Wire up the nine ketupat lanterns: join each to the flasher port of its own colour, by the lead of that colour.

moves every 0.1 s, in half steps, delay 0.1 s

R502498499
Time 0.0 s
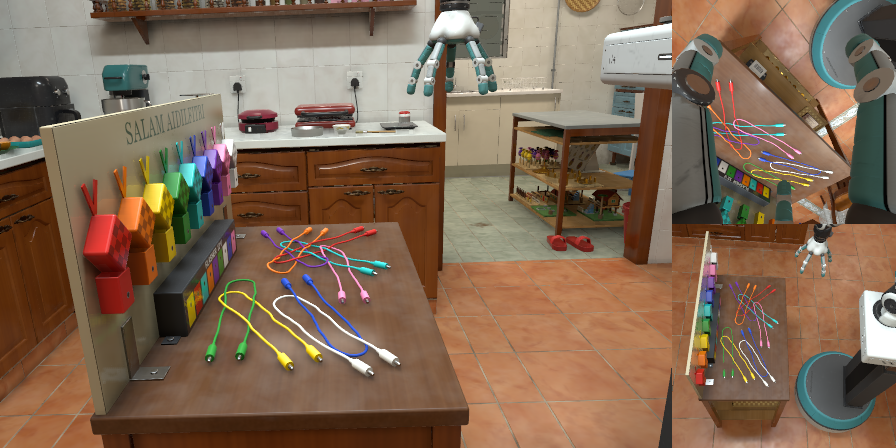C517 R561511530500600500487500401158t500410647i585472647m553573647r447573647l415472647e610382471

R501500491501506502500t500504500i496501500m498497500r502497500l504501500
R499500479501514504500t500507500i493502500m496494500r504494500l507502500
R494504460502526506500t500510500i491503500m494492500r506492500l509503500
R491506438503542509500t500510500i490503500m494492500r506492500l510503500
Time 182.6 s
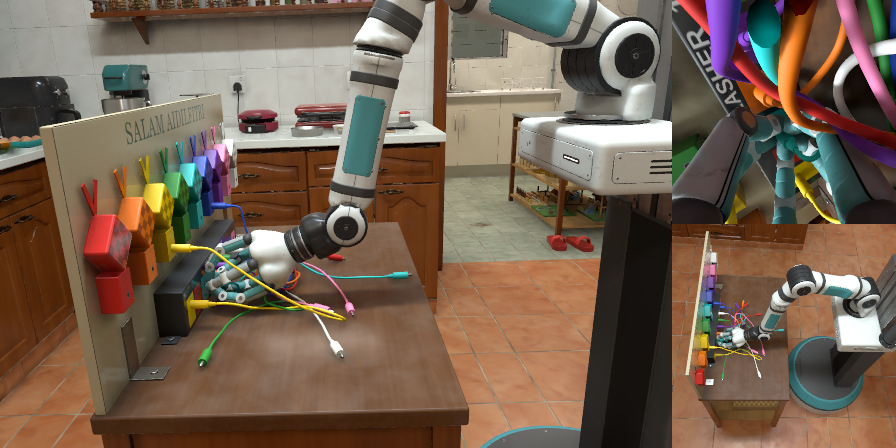C517 R445587455409541500512528405005t500490645i509497643m506509644r494511645l486496643e534465461

R487496500
R482496501
hold
hold
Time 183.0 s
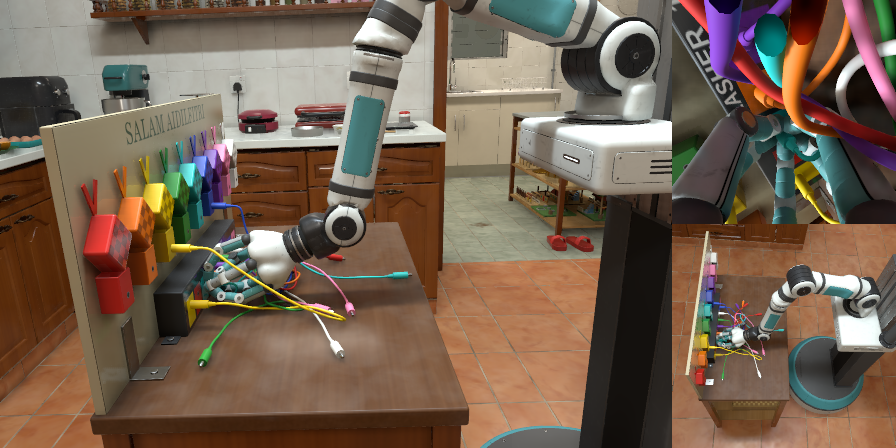C517 R444587455409541500512528405005t500490645i509497643m506509644r494511645l486497642e534465461

hold
R494496502t500528477i467511467m479471466r522466462l532509471
R501496502t500514489i481506484m488483484r513479481l520505486
R505496503t500494499i504499499m502502499r498499497l500499500
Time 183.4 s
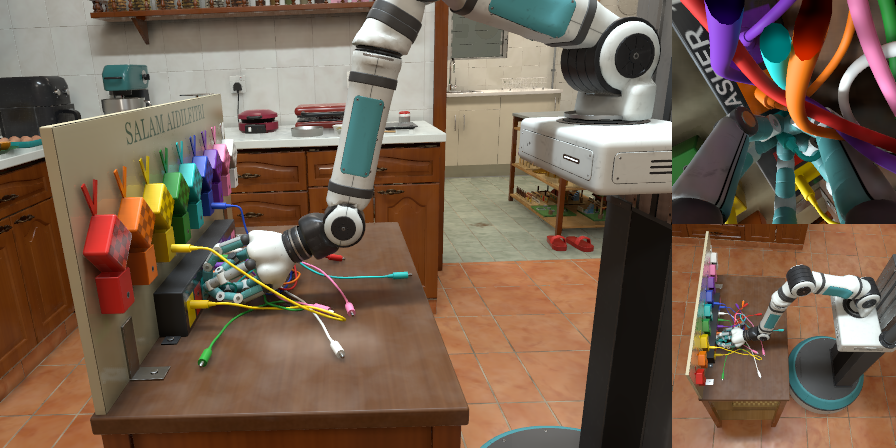C517 R444587455409541500512528405006t500490645i509497643m506509644r494511645l486497643e534465461

R509494501t500486502i514496503m508511503r491509501l491496504
Rt500485503i515496504m509512504r490510502l489496505
Ri515496504m508511503r491510502l489496504
R502496501t500497501i511497503m503504501r497504501l490496504
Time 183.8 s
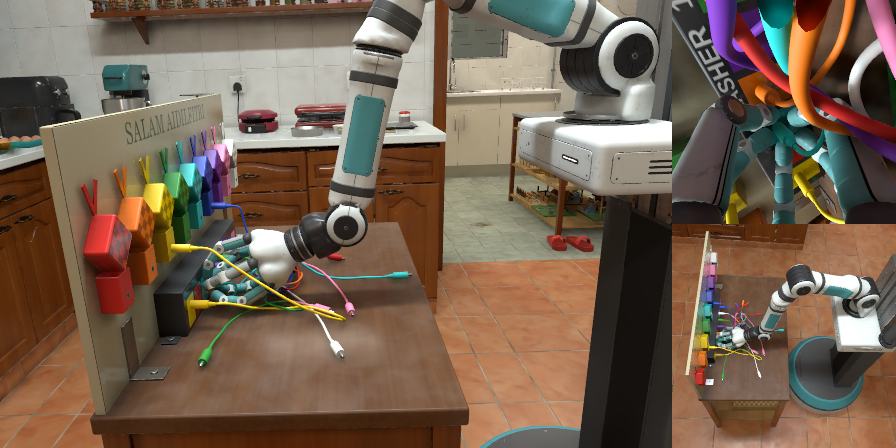C517 R445587455409541500512528405030t500476647i521494646m513518646r487518646l481494645e534464461

R501496502i507497502l490496503
Rm499499500r501499500l491496503
hold
Ri502499500l491497503
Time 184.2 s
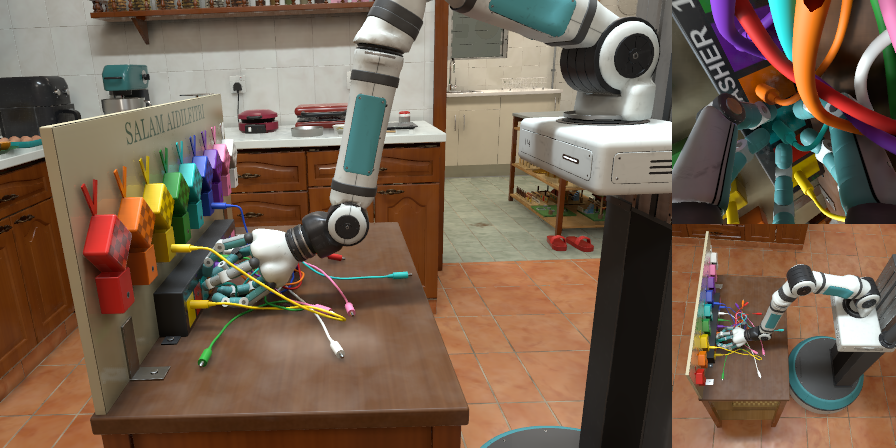C517 R445586455409541500512528405034t500475647i527491647m515520647r485520646l478493645e534464461

Ri501500500l491497504
R502496501
R509492501i500500501l491497504
R520488502
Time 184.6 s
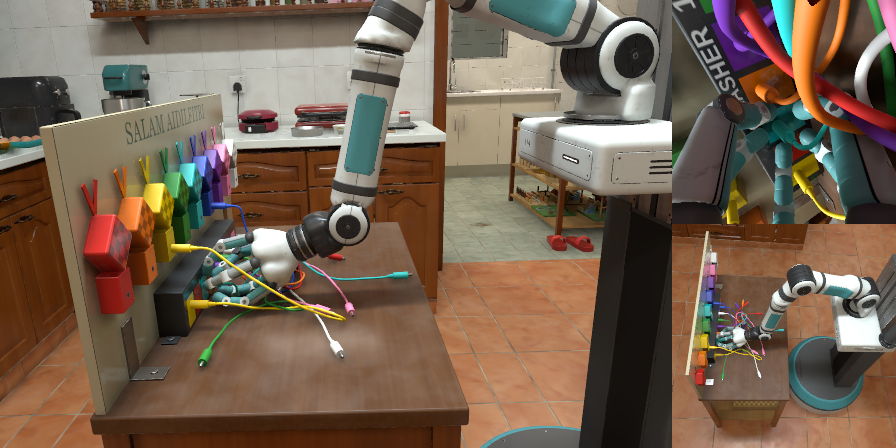C517 R446586455409541500512528405033t500475647i526492647m514520647r485520646l476492647e534464461

R530482501i499500500
R540476502i498501499l502501499
R549472502i498501499l506502498
R553468503i498501499
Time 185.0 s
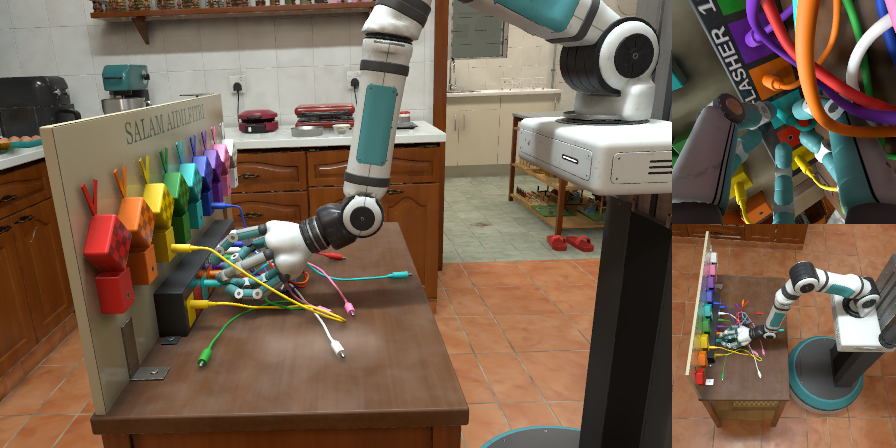C517 R453582455409541500512528405033t500475647i525492647m514520647r485520646l471491649e536459461

R555466502l504501498
R551468501
R546468501i499500500
R538470501
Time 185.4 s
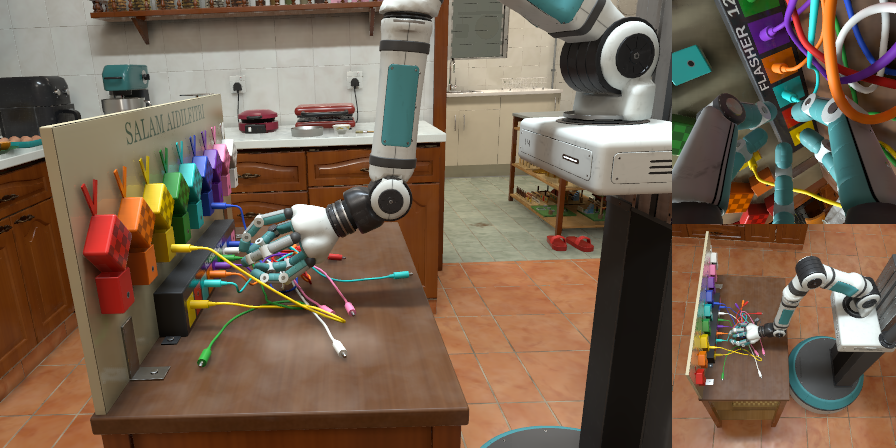C517 R464576455409541500512528405033t500475647i524493647m514520647r485520646l476492646e541451460

R528474502
R517482501
hold
hold
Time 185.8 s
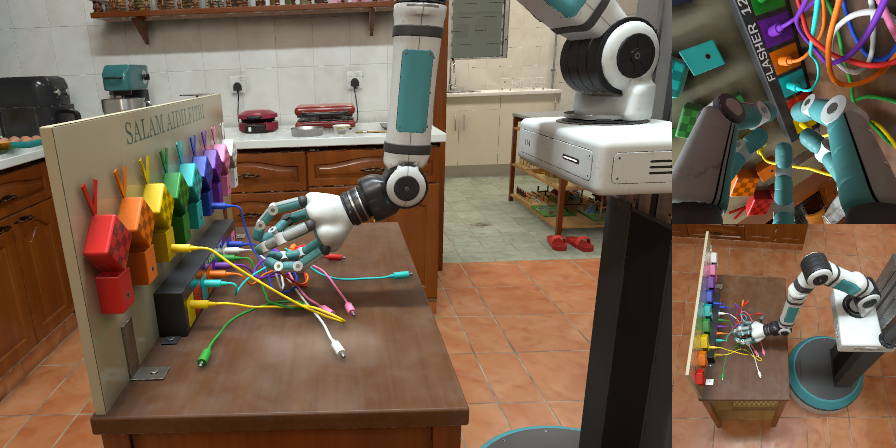C517 R469571455409541500512528405033t500475647i523493647m514520647r485520646l476492646e545446460

R503498503
R508490506495502497500
R515480508489504493500
R527468513481508487500
R536458522473512481500
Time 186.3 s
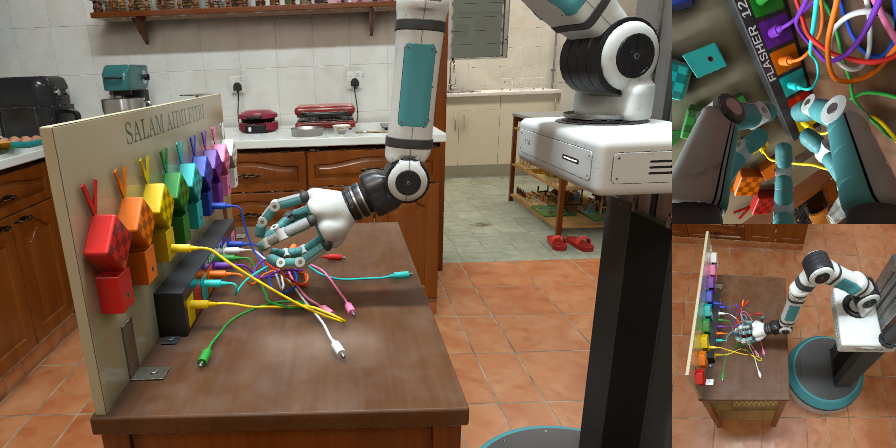C517 R470569456410543500511524404033t500475647i523493647m514520647r485520646l476492646e547443461

R541450538463520476500
R544446554455530470500
R539448572452542465500
R532454584451548463500
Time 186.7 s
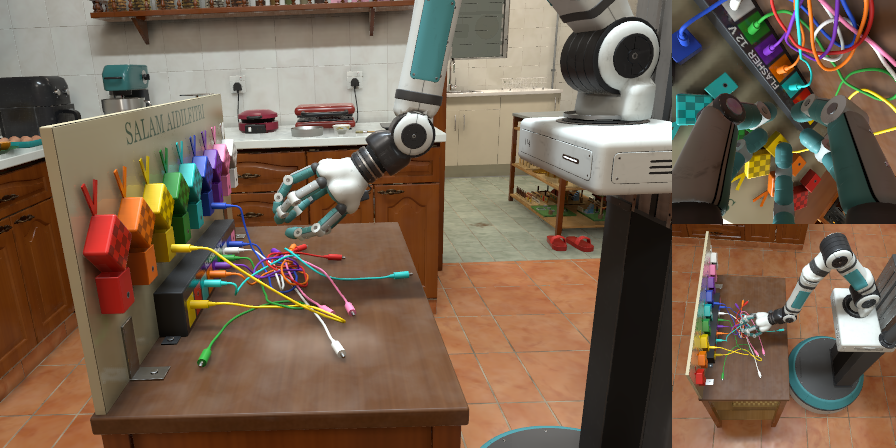C517 R479560463419558500498497400033t500475647i523493647m514520647r485520646l476492646e563427469

R521468582457548467500
R510480574466544471500
R503486570470540471500
R500490584471550467500
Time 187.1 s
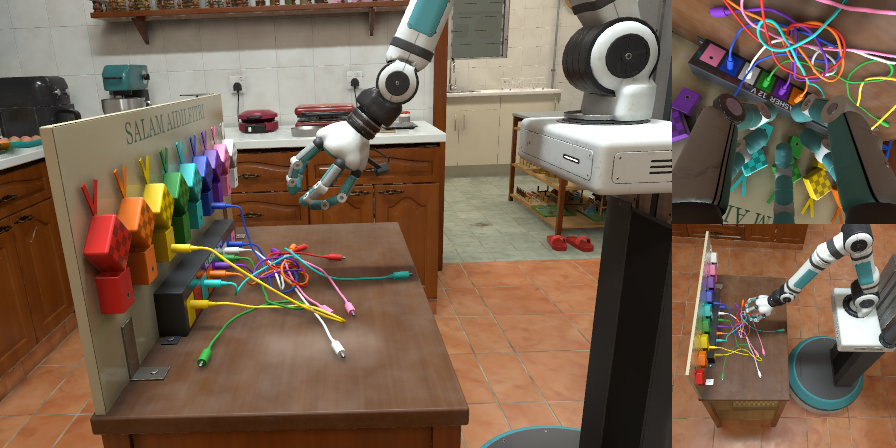C517 R484554480436577503461471413033t500475647i523493647m514520647r485520646l476492646e577419477

R497496599471562461500
R491506601473564458500
R487514602479564458500
R482524593488562460500
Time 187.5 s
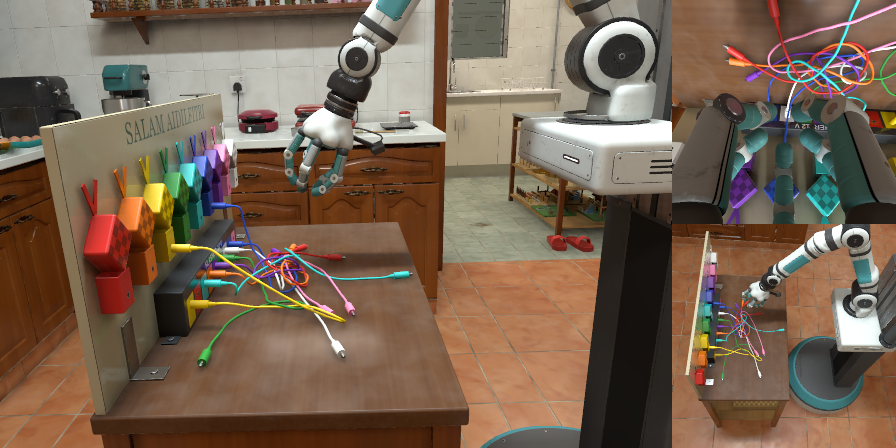C517 R484553499461592507422471444033t500475647i523493647m514520647r485520646l476492646e575420483

R481532583493556462500
R481538568495546468500
R482538551498536473500
R487528533501524483500
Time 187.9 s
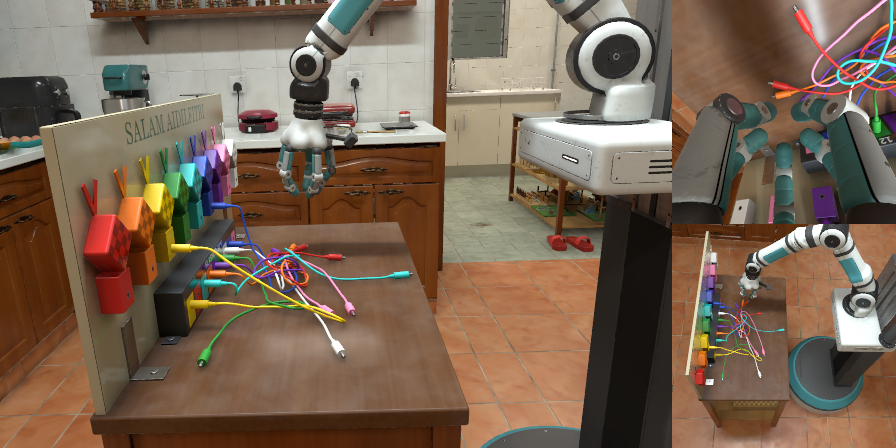C517 R480560518492599509402494483033t500475647i523493647m514520647r485520646l476492646e560431492

R493518519501514491500
R499508509
hold
R502498499500500500500
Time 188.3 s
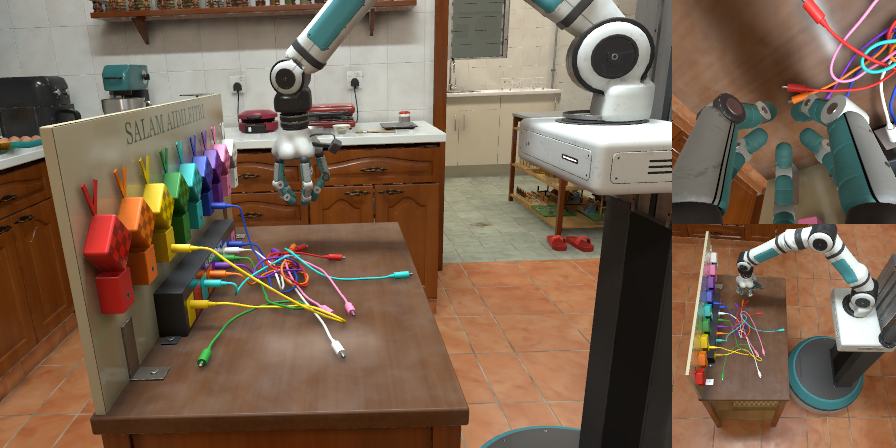C517 R479565523502600509400503495033t500475647i523493647m514520647r485520646l476492646e553438495

hold
hold
R496514499507500504500
R491534497517500509500
R488546493521498513500
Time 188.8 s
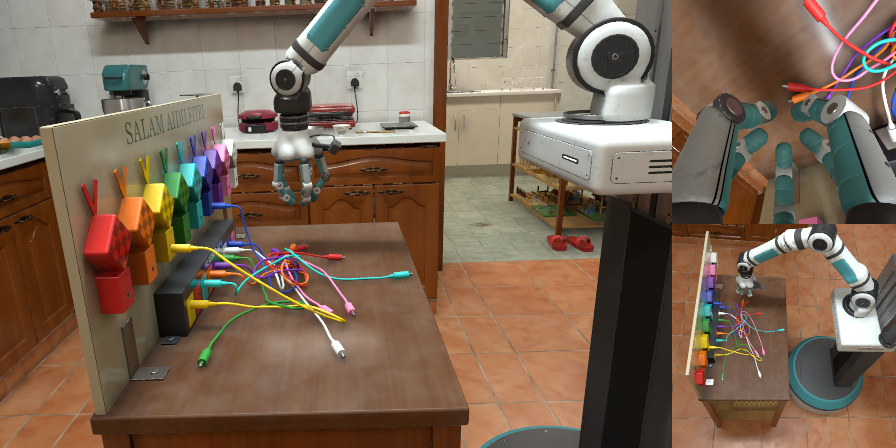C517 R478566523501599511400502496033t500475647i523493647m514520647r485520646l476492646e552438494

R488546493521498513500
R488544495522498512500
R488544495522500512500
R486544494523500514500
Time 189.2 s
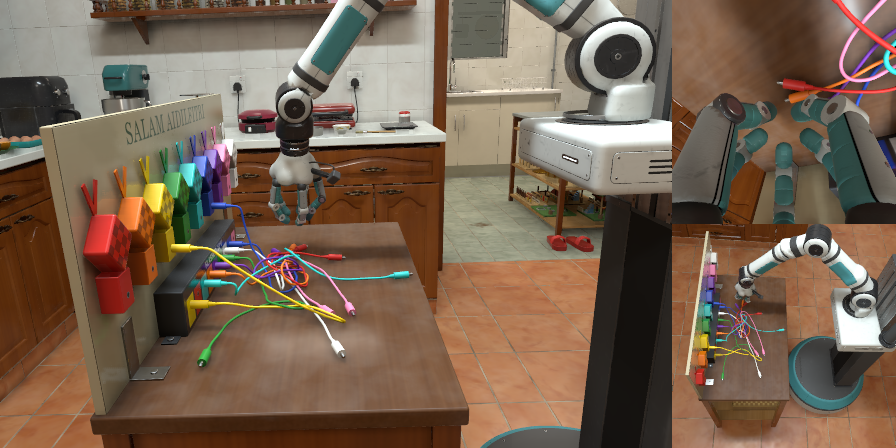C517 R475577522493596527400494494033t500475647i523493647m514520647r485520646l476492646e548442491

R488546495521498513500
R493538496513498509500
R498526499506500505500
R502514501
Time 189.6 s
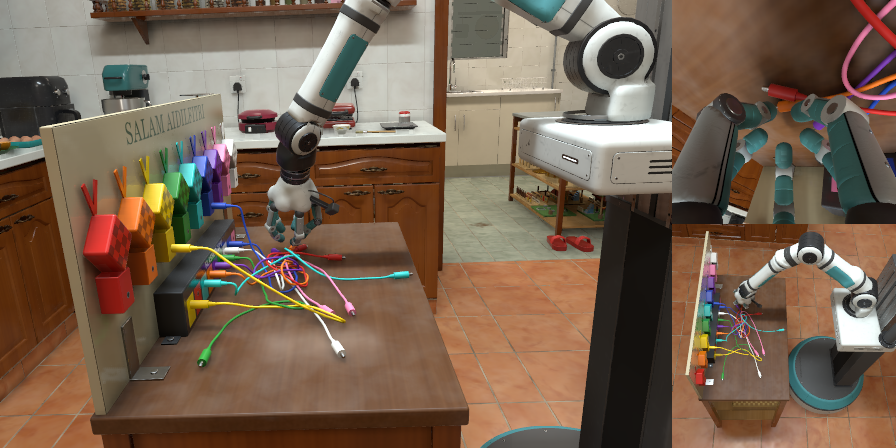C517 R472586521485591540401487492033t500475647i523493647m514520647r485520646l476492646e542448487

R503508503
R509504508
R517500514
R528500525
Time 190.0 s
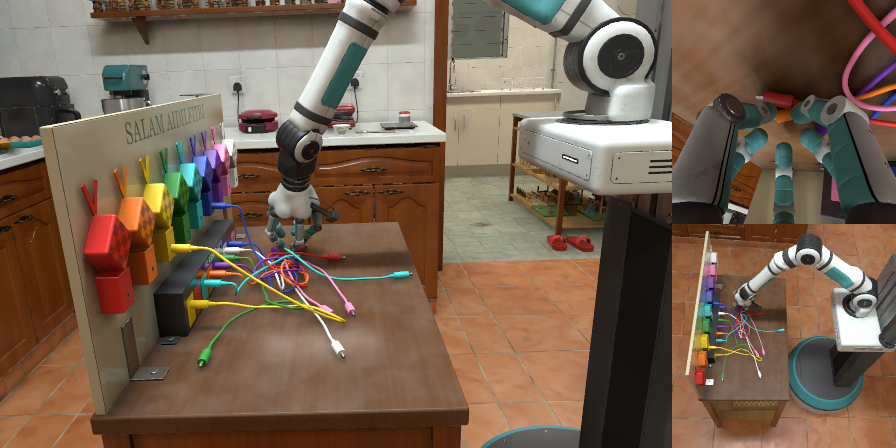C517 R472589522485590540401487492033t500475647i522493646m514520647r485520646l476492646e541450487

R540500534
R546500540i502498501
R546500540
R537500533i502497501
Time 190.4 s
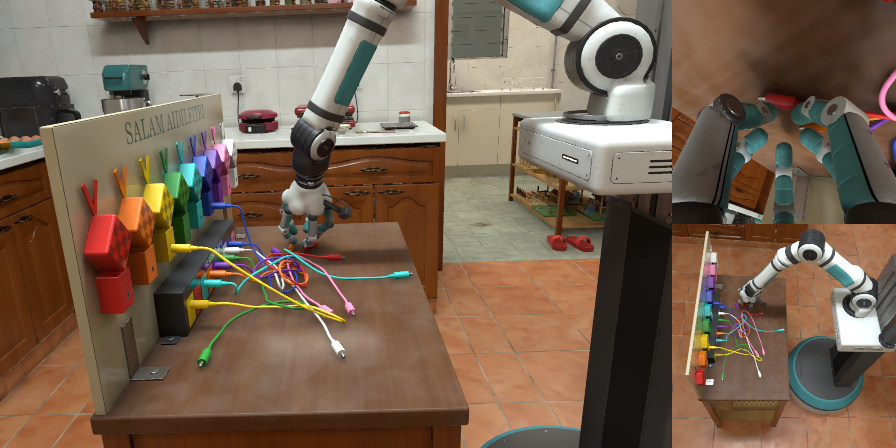C517 R479589528484590540401486492033t500476647i522494646m514520647r485520646l476492646e544447491

R526498523
R517488514i502496502
R506474506
R500472500501498498500i500499500
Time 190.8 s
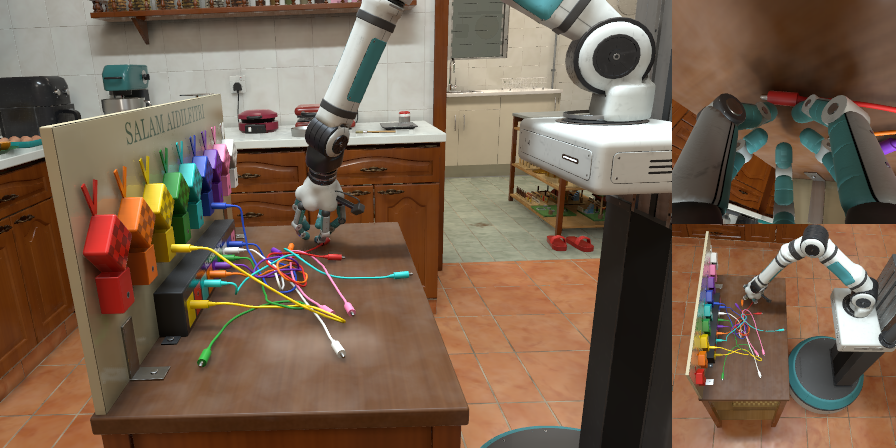C517 R485588533485590540401487492033t500476647i524492647m514520647r485520646l476492646e547445494

R494480495501494496500i499501499
R484484488501484491500
R473480481502476485500
R465478473500468479500i500501500
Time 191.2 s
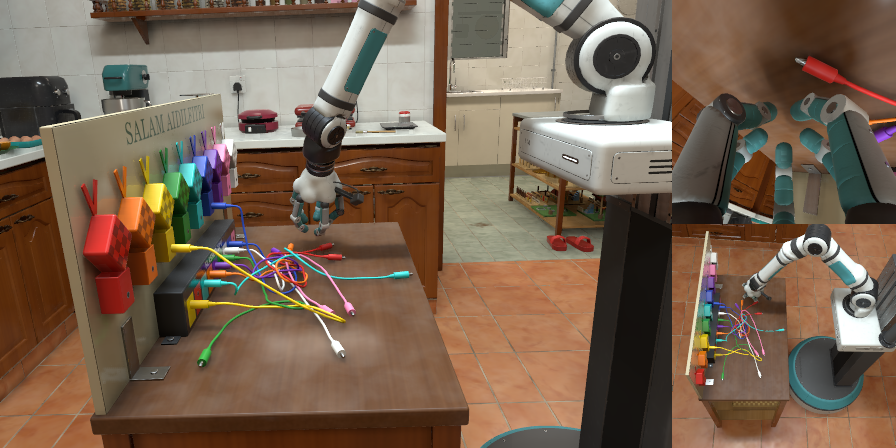C517 R483583532486590540401490486033t500476647i523492647m514520647r485520646l476492646e548442493

R457480467496460474500
R451486463490454474500
R449490461484454476500
R449494463480452481500
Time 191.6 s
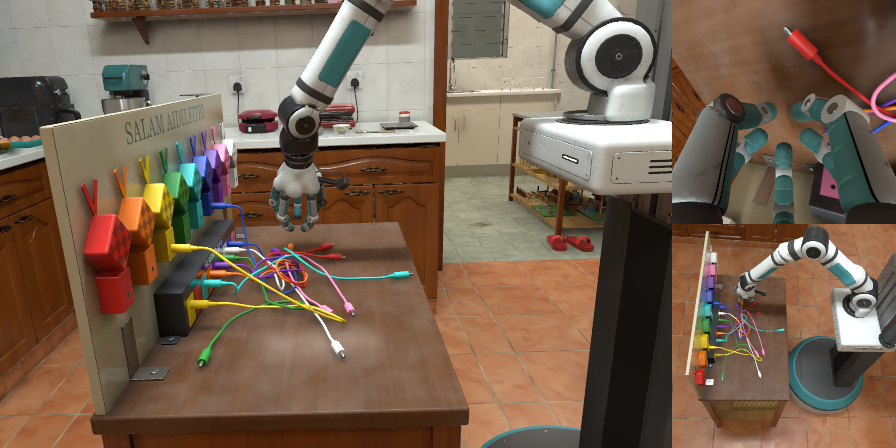C517 R474580525491594534409506459033t500476647i524492647m514520647r485520646l476492646e546444490

R450498465476450484500
R457500469478456488500
R465504475479462492500
R476504482484472496500
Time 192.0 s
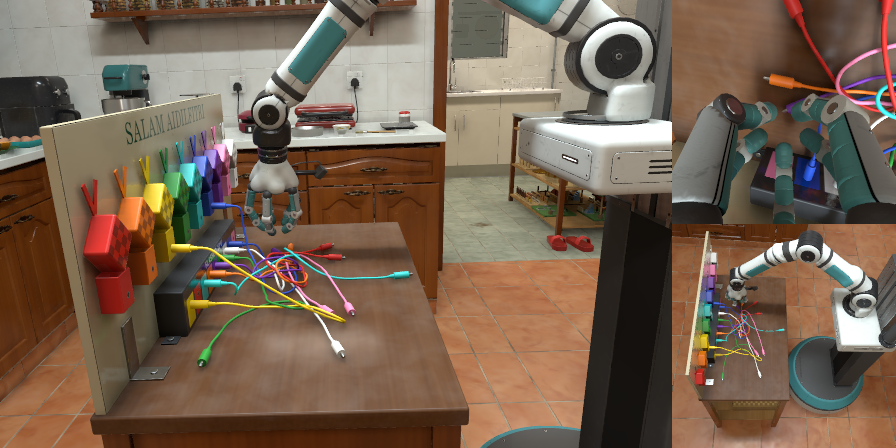C517 R463579517495598517429508430033t500476647i524493647m514520647r485520646l476492646e542450491

R487502491489484499500
R495500497494492500500
R500498500
R502498499
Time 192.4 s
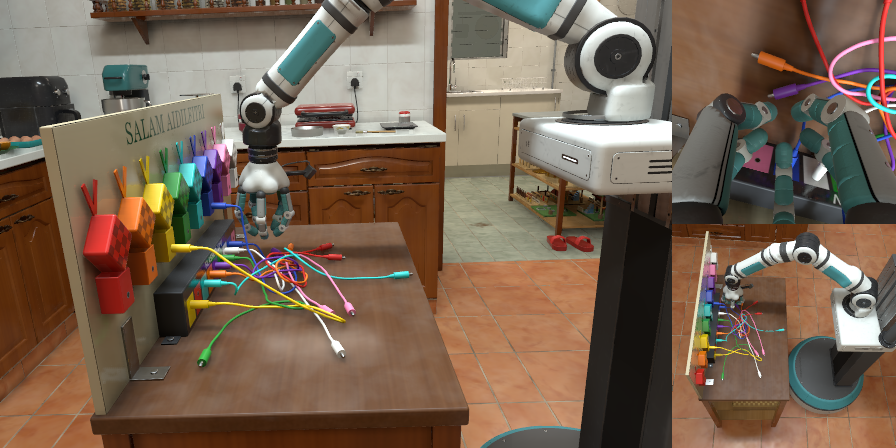C517 R459580514496600507440503420033t500476647i524493647m514520647r485520646l476492646e540454493

hold
hold
hold
R509508501502500501500
R518518503506500505500
